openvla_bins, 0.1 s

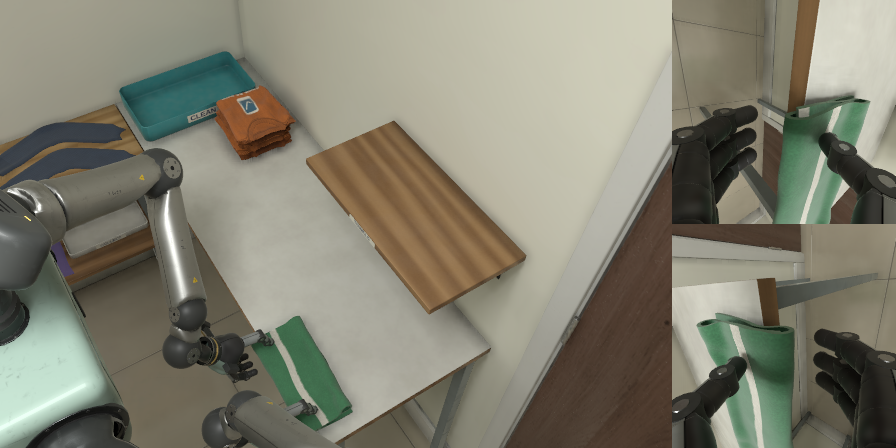R -82 426 1406, 54 21 81, -65 71 25, 63, tips 0 -45 145, 23 36 147, 0 36 147, -23 38 147. L -182 299 1508, 54 21 82, 65 -72 -25, 59, tips 0 42 145, 23 -33 147, 0 -34 147, -23 -33 147. Base. Camera 2130, 1 -62 -78

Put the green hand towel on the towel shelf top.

129 127 128 128 128 128 111 128 128 128 128 127 128 128 127 128 128 127 128 128 128 128 128 128 128 100 128 127 128 128 129 128 128 129 128 128 129 128 128 128 128
